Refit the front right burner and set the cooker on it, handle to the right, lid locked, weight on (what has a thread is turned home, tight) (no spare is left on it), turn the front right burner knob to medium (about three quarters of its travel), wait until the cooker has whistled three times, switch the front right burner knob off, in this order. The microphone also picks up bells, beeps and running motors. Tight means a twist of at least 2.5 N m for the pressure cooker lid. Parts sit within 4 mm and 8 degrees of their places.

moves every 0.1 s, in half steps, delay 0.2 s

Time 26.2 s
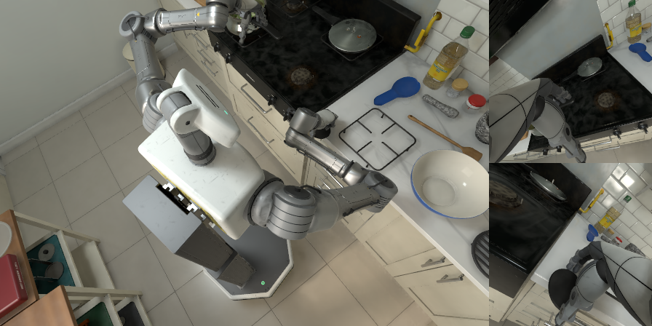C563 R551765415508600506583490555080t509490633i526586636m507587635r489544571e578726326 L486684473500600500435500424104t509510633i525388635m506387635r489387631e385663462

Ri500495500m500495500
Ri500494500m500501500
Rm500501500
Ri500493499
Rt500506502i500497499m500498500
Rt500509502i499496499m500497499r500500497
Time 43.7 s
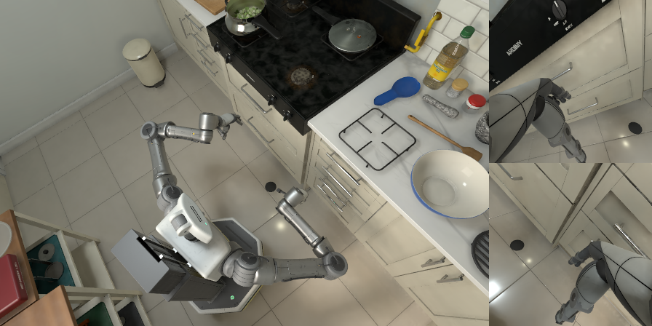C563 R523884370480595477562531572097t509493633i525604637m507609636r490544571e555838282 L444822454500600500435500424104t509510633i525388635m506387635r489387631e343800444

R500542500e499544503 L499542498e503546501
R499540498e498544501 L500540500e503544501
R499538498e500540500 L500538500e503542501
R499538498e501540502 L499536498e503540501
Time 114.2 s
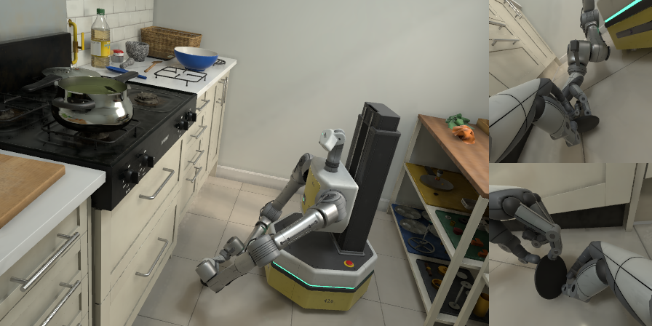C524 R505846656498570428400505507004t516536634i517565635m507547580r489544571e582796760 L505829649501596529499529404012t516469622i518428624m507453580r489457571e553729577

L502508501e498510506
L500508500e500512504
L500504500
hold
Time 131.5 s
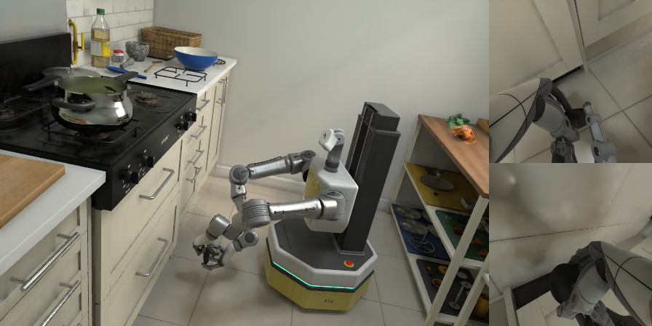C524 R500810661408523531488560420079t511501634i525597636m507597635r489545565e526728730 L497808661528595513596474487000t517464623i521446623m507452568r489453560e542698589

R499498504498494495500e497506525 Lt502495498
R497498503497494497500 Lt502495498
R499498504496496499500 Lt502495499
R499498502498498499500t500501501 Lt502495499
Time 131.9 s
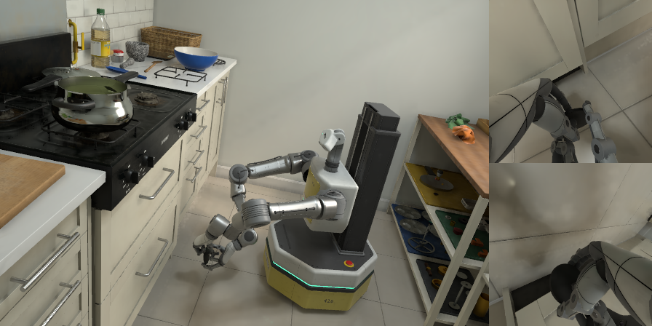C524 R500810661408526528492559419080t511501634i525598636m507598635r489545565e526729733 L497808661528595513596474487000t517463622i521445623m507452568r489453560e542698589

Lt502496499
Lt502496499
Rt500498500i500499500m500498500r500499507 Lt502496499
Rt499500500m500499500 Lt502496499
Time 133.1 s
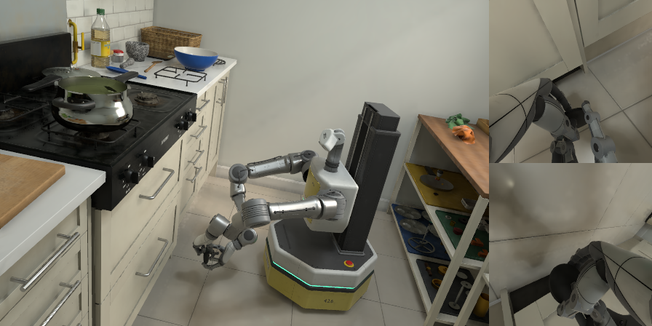C524 R500810661407526527493558419075t511503634i526595635m507594635r489545564e526729734 L497808661528595513596474487000t517463623i521445623m507452568r489453560e542698589

Rt500509500i499495500m500497500 Lt502496499
Rt499506500i500496500m500499500 Lt502496499
Rt499504500i500497500m500501500r500499501 Lt502495499
Rt499503500i500498500r500499502 Lt502495499
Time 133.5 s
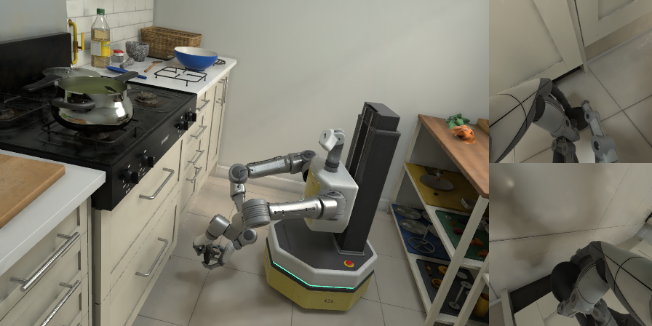C524 R499810661407527527493558419072t511504634i525594635m507591635r489546561e526729734 L497808661528595513596474487000t517464622i521445623m507452568r489453560e542698589

Rt499503500r500499503 Lt502495499
Rt499502500i500499500m500501500r500499504 Lt502495499
Rt499502500r501499504 Lt502496499
Rt499502500r501499504 Lt502496498
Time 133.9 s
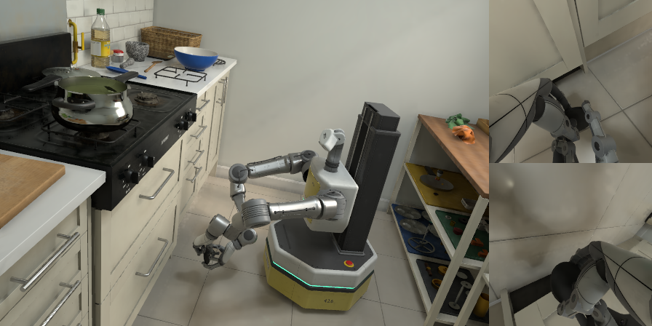C524 R500810661407527527493558419073t511503634i526594635m507592635r489545564e526729734 L497808661528595513596474487000t517463623i521445623m507452568r489453560e542698589

Rt499502500 Lt502496498
Rt499501500r500499503 Lt502496499
Rt499501500 Lt502496499
Ri500499500r500500501 Lt502496499
Rt500501500i499500500r500501499 Lt502496499
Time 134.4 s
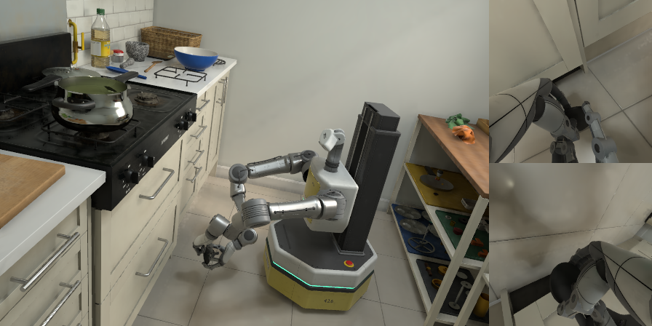C524 R500810661407526527493558419074t511503634i526594635m507593635r489544567e526729734 L497808661528595513596473487000t517463623i521445623m507452568r489453560e542698589

Rt500499500i500501500m500501500 Lt502496499
Lt502496499
Rt500499500i500502500m500502500 Lt502496498
Rt500499500i500502500m500502500 Lt502496498
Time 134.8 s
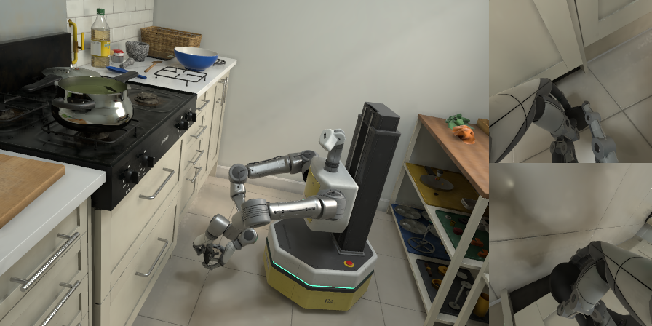C524 R500810661407526527493558419075t511502634i525595635m507593635r489545566e526729734 L497808661528595513596474487000t517463623i521445623m507452568r489453560e542698589

Rt499495500i500505500m500506500r500499501 Lt502496498
Rt499492500i500509500m500510500r500500503 Lt502496499
Rt499495500r500499503 Lt502496499
Rt500499500i500504500r500499504 Lt502497499
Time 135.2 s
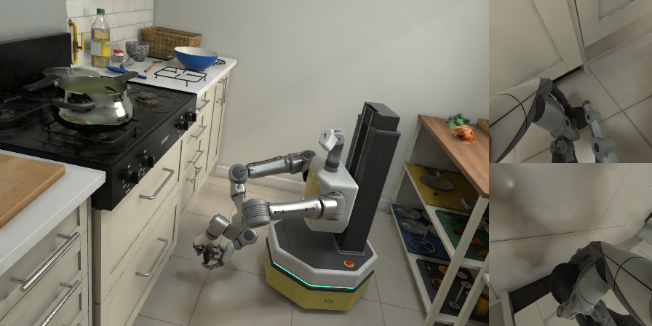C524 R500810661407527527493558419084t510498634i526599635m507598635r489545566e526729734 L497808661528595513596474487000t518463622i521445623m507452568r489453560e542698589

R501498503505498498500t500503500r500499505 Lt502497499
R502498501517496496500r500499505 Lt502497499
R502498501522494494500r500499506 Lt502497499
R500498500524492492500 Lt502496499
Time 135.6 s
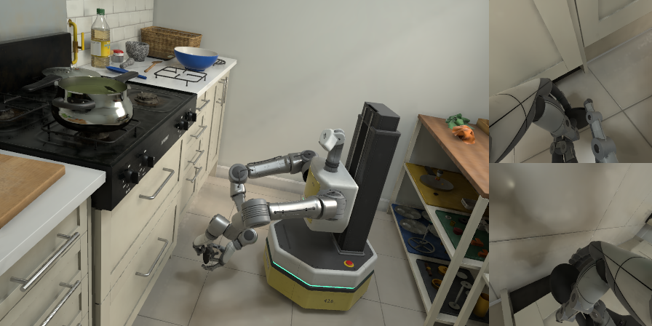C524 R500810661407527527495561421092t510497634i526605635m507604635r489544570e526727732 L497808661528595513596474487000t518463622i521445623m507452568r489453560e542698589

R500498500520494493500 Lt502496499
Rr500500499 Lt502496499
Rr500500497 Lt502495499
Lt502495499
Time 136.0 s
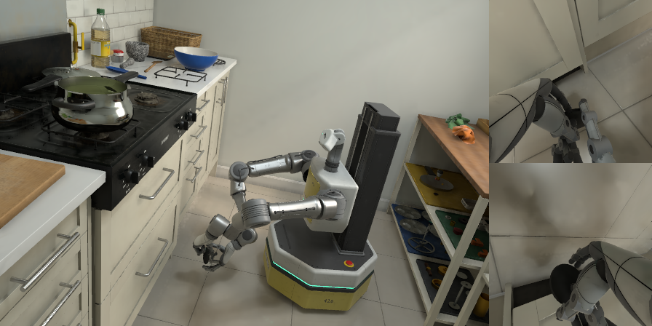C524 R500810661407526527501573432091t510498634i526605635m507604635r489543575e525723729 L497808661528595513596474487000t517463623i521445623m507452568r489453560e542698589

Lt502495498
Lt502495498
Lt502495498
Lt502495499
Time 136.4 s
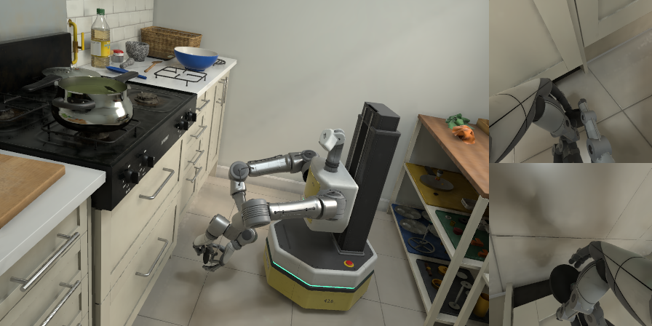C524 R500810661408527527501573432091t510498634i526605635m507604635r489543572e525723729 L497808661528595513596474487000t517463623i521445623m507452568r489453560e542698589

Lt502495499
Lt502495498
R498500499499498497500 Lt503495498
R496502499 Lt503495498
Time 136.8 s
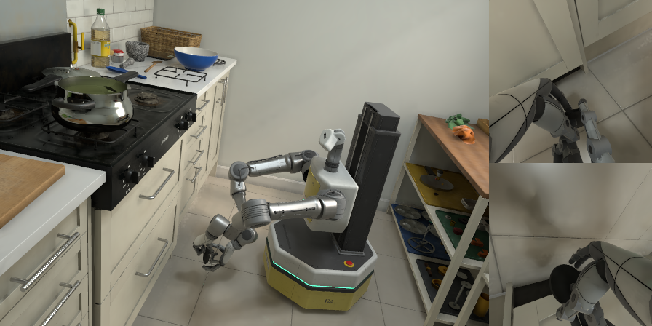C524 R500810661408527527501573432091t510498634i526605635m507604635r489543572e525723729 L497808661528595513596474487000t517463623i521445623m507452568r489453560e542698589

R496500500499496497500 Lt502495498
R498500499 Lt502495499
Lt502495499
Lt503495498
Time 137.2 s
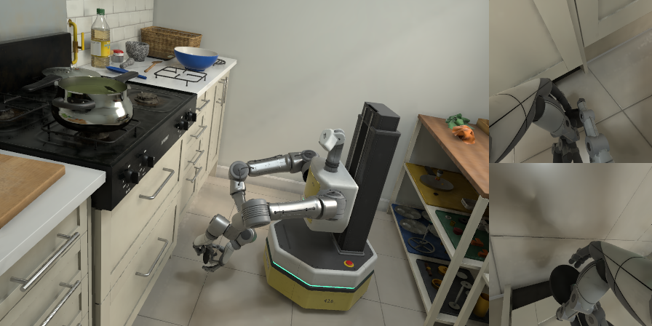C524 R499810661408529525504572431091t510498634i526605635m507604635r489543572e525723730 L497808661528595513596474487000t517463622i521445623m507452568r489453560e542698589

Lt503495498
Lt503495498
Lt503495499
Lt503495499
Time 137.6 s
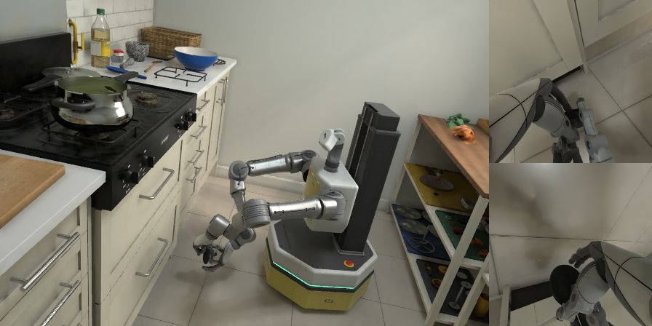C524 R499810661408529525504572431091t510497634i526605635m507604635r489543572e525723730 L497808661528595513596474487000t517463622i521445623m507452568r489453560e542698589

Lt503495498
Lt503495498
Rt501504500i500496500m500496500 Lt503495498
Rt501507500i500492500m500492500 Lt503495499
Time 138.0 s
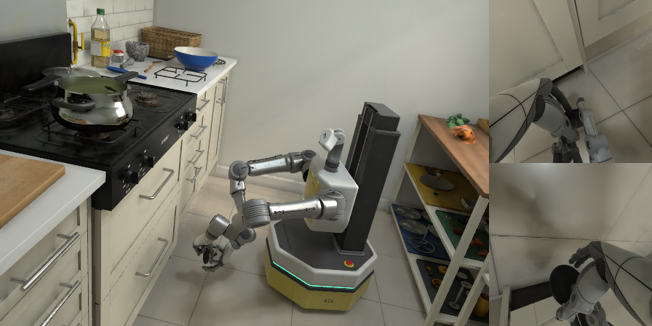C524 R499810661408529525504572431091t510497634i526605635m507604635r489543572e525723730 L497808661528595513596474487000t517463622i521445623m507452568r489453560e542698589

Rt500501500i500490500m500490500 Lt503495499
Ri500494500m500495500 Lt503495499
Rt500503500i500499500m500500501 Lt503495498
Rt501509501i500499500m500499500r500501498 Lt503495498
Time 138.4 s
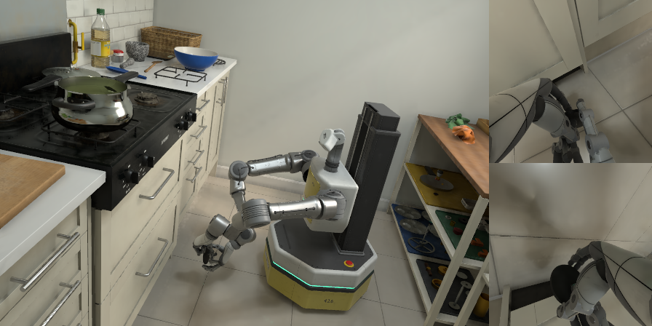C524 R499810661408529525504572431080t510499633i526595635m507595635r489543572e525723730 L497808661528595513596474487000t517464623i521445623m507452568r489453560e542698589

Rt501511501i500498501m500497500r500500497 Lt503495498
Rt500509501r500500497 Lt503495498
Rt500509500i500496500r500500497 Lt503495499
Rt500509501m500497500r500500497 Lt503495499
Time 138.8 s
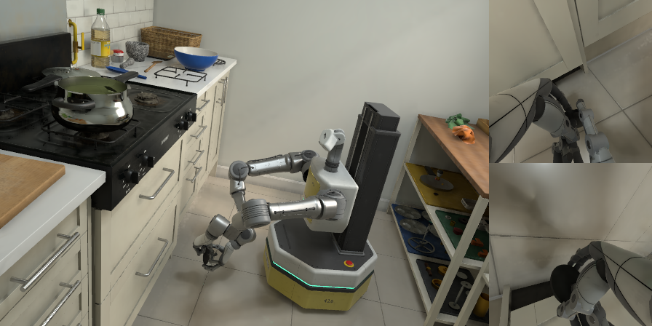C524 R499810661408529525504572431077t511502634i526595636m507595635r489543570e525723730 L497808661528595513596474487000t517464622i521445623m507452568r489453560e542698589

Rt500509501r500500497 Lt503495499
Rt500509501r500500497 Lt503495498
Rt500509500r500501497 Lt503495498
Lt503495498
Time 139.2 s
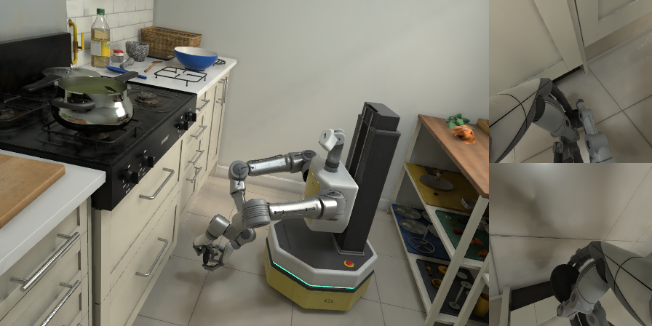C524 R499810661408529525504572431077t511502634i526595635m507595635r489543565e525723730 L497808661528595513596474487000t517464623i521445623m507452568r489453560e542698589

Lt503495498
Rt500509500r500501498 Lt503495498
Rt500509500 Lt503495499
Rt500509501r500501499 Lt503495499
R502492501t500509501e500496500 L500490500t503495499e500496500
R502484501t500509501e500488500 L500482500t503495498e500490500
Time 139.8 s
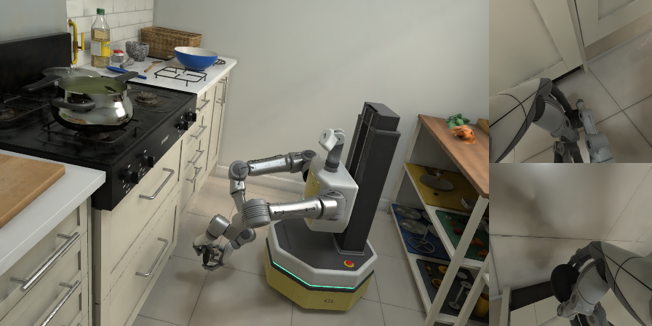C524 R499810661408529525504572431076t511502633i526595635m507595635r489545562e525723730 L497808661528595513596474487000t517464623i521446623m507452568r489453560e542698589

R500476500t500509500e500480500 L500476500t503495498e499480502
R500472500t500509500e501476498 L500470500t503495498e499474504
R500466500t500508500e500470500 L499464502t503495499i500505498e499468504
R500458500t500508500e499466502 L499456502t503495499e499462502
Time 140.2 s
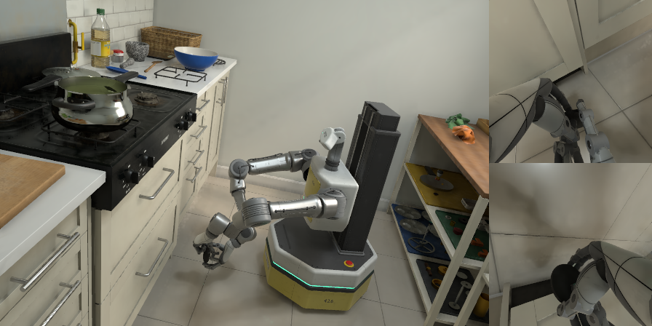C524 R499807661408529525504572431076t511503634i526595635m507595636r489546562e525718730 L497804661528595513596474487000t517464622i521446623m507452568r489453560e542694589

R502458501t500508501e499464502 L502456501t503495498e499460502
R502458501t500508501e500464500 L502458501t503494498e499462502
R500462500t500508501e500466500 L500462500t503494498e499466504
R500466500t500508500e500470500 L500464500t503494498e497468501
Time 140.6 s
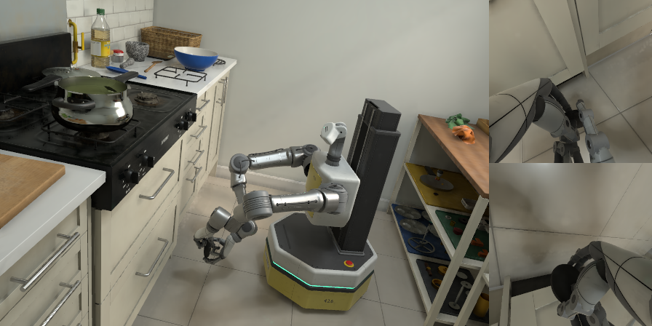C524 R499798661408529525504572431076t511503634i526595635m507595636r489546562e524710730 L498795661528595513596474487000t517464623i520446623m507452568r489453560e543685589

R500466500t500508500e502470501 L500464500t503494498e499468504
R500462500t500508500e503466499 L499462502t503495498e499464504
R502456501t500508500e500460500 L501454503t503495498e499460504
R502462501t500508501e500466500 L502460501t503494498e499464502
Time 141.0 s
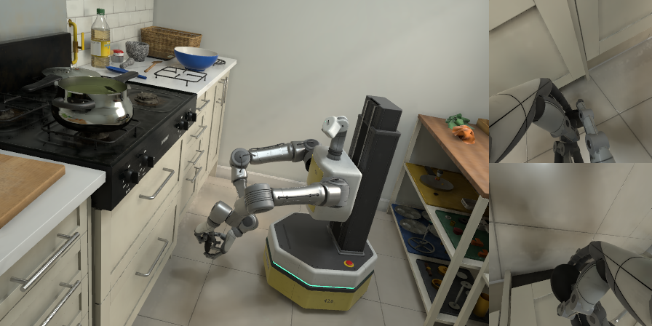C524 R499790661408529525504572431076t511503633i526595635m507595636r489546562e525702730 L497788661528595513596474487000t517464622i520446623m507452568r489453560e542677589

R500464500t500508501e500468500 L500464500t503494498e499468504
R500464500t500508501e500468500 L499464502t503494498e499466504
R502466501t500508500i499497500e500470500 L502464501t503495498e499468504
R502472501t500508500e503474499 L502470501t503495498e499474502
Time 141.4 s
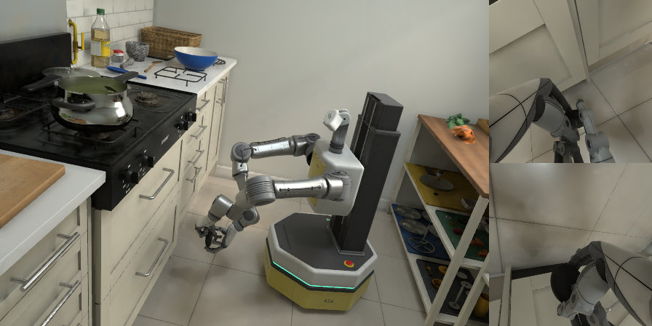C524 R499781661408529525504572431076t511503634i526595635m507595636r489546562e524695731 L497779661528595513596474487000t517464622i520446623m507452568r489453560e542670589

R500466500t500508500e503468499 L500464500t503495498e497468503
R500456500t500508501e500460500 L499454502t503495498e499458504
R502458501t499508501e500464500 L501458503t503495498e499462504
R502462501t499508501e500466500 L502462501t503494499e499464504
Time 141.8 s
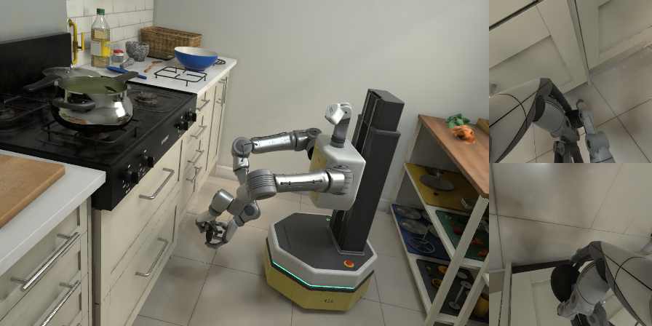C524 R499775661408529525504572431076t511503633i525595635m507595636r489546562e525687730 L497772661528595513596474487000t517464622i520446623m507452568r489453560e542662589

R500464500t499508500e500468500 L500462500t503495499e499466504
R500466500t499508500e500470500 L500464500t503495499i501505497e499470502
R502468501t499508500e502472501 L502466501t503495498e499470502
R502464501t499508500e502466501 L502462501t503495498e497466503
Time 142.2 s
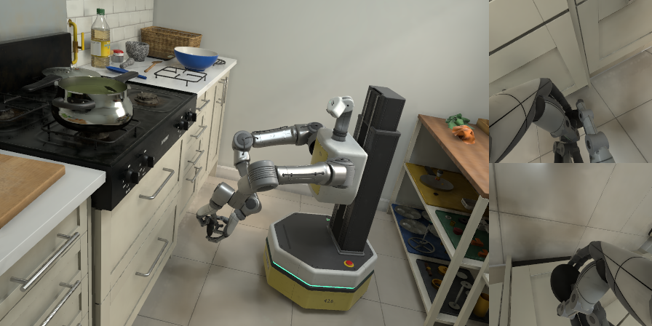C524 R499767661408529525504572431076t511503634i525595635m507595636r489546562e524679730 L497764661528595513596474487000t517464623i520446623m507452568r489453560e543654589

R500456500t499508500e501460498 L499456502t503495498e499460504
R500460500t499508500e500464500 L499460502t503495498e499462504
R502462501t499508501e500466500 L502460501t503495498e499464504
R502464501t499508501e500468500 L502462501t503494498e497464501
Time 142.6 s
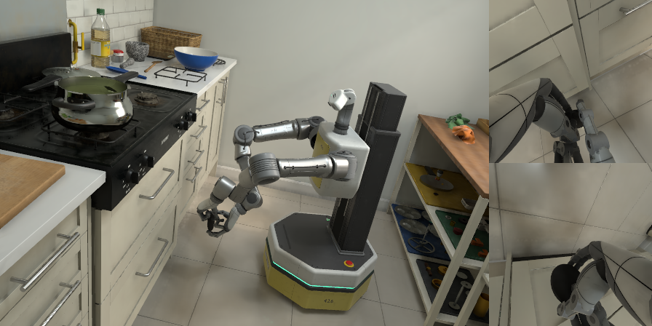C524 R499759661408529525504572431076t511503633i525595635m507595636r489546562e525671730 L497756661528595513596474487000t517464622i520446623m507452568r489453560e542646589

R502462501t499508501e500466500 L499462502t503495498e499466504
R502466501t499508500e500470500 L501464503t502495499e499468504
R500468500t499508500e500472500 L502466501t502495499e499470504
R500472500t499508500e502474501 L502470501t502494498e499474504
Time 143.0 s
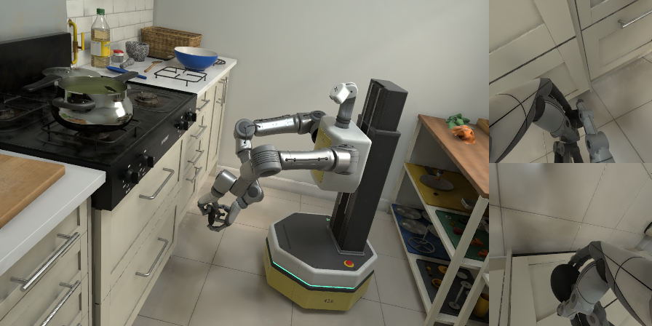C524 R499751661408529525504572431076t511503634i525595635m507595636r489546562e524664730 L497749661528595513596474487000t517464622i520446623m507452568r489453560e543639589

R500466500t499508500e502468501 L500464500t503494498e497468503
R502456501t498508500e500460500 L501454503t502495498e499458504
R502458501t498508500e500464500 L501458503t502495498e499462504
R502466501t498508500e500468500 L502464501t502495498e499468504
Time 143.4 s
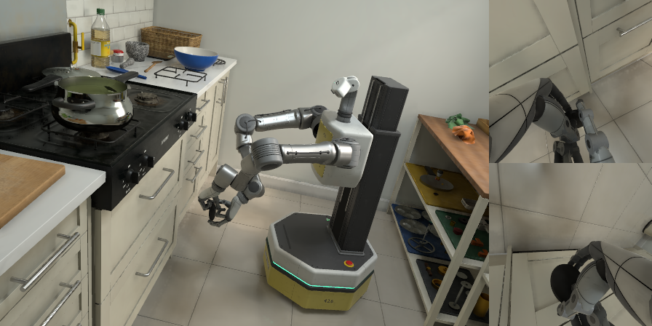C524 R499744661408529525504572431076t511503634i525595635m507595636r489546562e525656730 L497742661528595513596474487000t517464622i520446623m507452568r489453560e543631589

R500468500t498508500e500470500 L500466500t502495499e499468504
R502468501t498508501e502472501 L499468502t502495499e499470504
R502460501t498508501e502466501 L501460503t502495499e499464504
R502458501t498508500e500460500 L502456501t502494498e499460504
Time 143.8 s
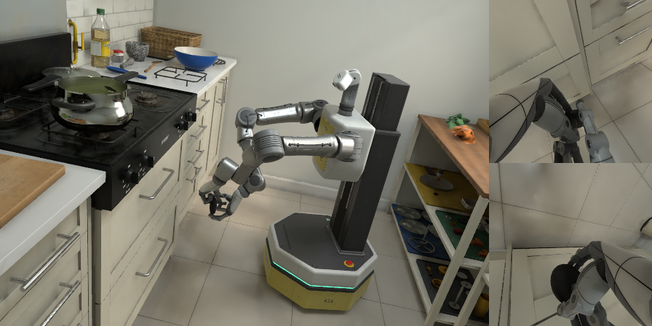C524 R499737661408529525504572431076t511503633i525595635m507595636r489546562e525649731 L497734661528595514596474487000t517464622i520446623m507452568r489453560e543624589

R502464501t498508500i500497500e500466500 L502462501e499466504
R502466501t498508500e500470500 L501466503e499468504
R500466500t498508500e502470501 L499466502e499470504
R502464501t498508500e502466501 L502462501e499464504
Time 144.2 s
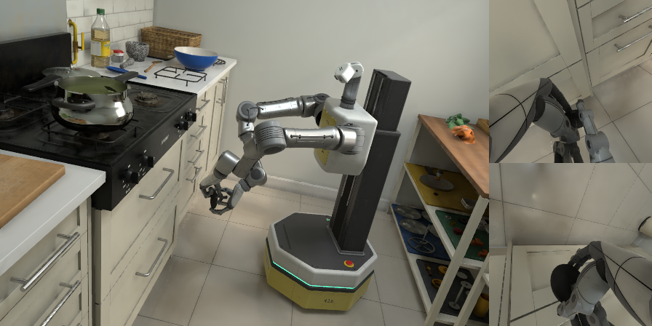C524 R499729661408529525504572431076t511503634i525595635m507595636r489546562e525641730 L497726661528595513596474487000t517464622i520446623m507452568r489453560e543616589

R502462501t498508500e503464499 L502460501e498462506
R502466501t498508500e503466499 L501464503e496466505
R502472501t498508500e503474499 L501472503e496474505
R502480501t498508501e500482500 L502478501e497482503
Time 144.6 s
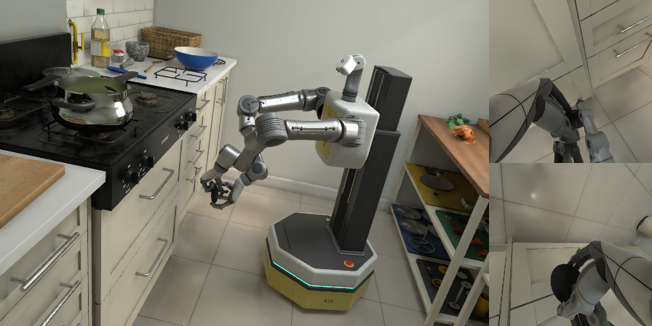C524 R499721661408529525504572431076t511503633i525595635m507595636r489546562e525633730 L497719661528595513596474487000t517464622i520446623m507452568r489453560e542608589

R502488501t497508501e500490500 L502486501e499490502
R502492501t497508500 Le499498502
Rt497508500
Rt497508500
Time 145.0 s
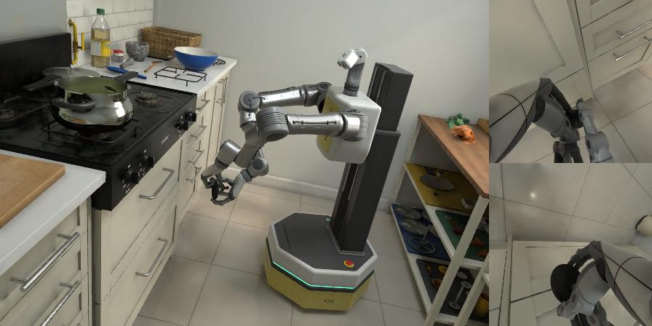C524 R499718661408529525504572431076t511503634i526595635m507595636r489546562e525631730 L497715661528595513596474487000t517464622i520446623m507452568r489453560e542606589

Rt497508500 L499494502
Rt497508500
Rt497508500
R502494501t497508500 L502492501
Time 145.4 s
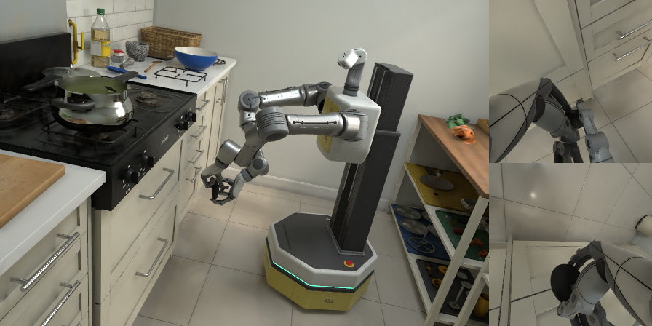C524 R499718661408529525504572431076t511503634i526595635m507595636r489546562e525631730 L497715661528595513596474487000t517464622i520446623m507452568r489453560e542606589

R502488501t497508500e500492500 L502486501e498488506
R502480501t497508500e500484500 L501480503e498480506
R502474501t497508500e500476500 L501472503e497474503
R502468501t497508500e502470501 L502466501e499470504
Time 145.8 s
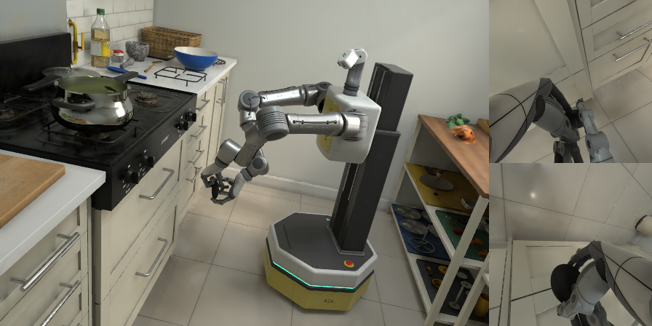C524 R499716661408529525504572431076t511503634i526595635m507595636r489546562e525628730 L497713661528595514596474487000t517464622i520446623m507452568r489453560e542604589

R502460501t497508500e503464499 L502460501e499464504
R502456501t497508500m501497499e500460500 L501454503e497458503
R502452501t497508500e499456502 L501450503e499454504
R502446501t497508501e499454502 L500446500e499450504
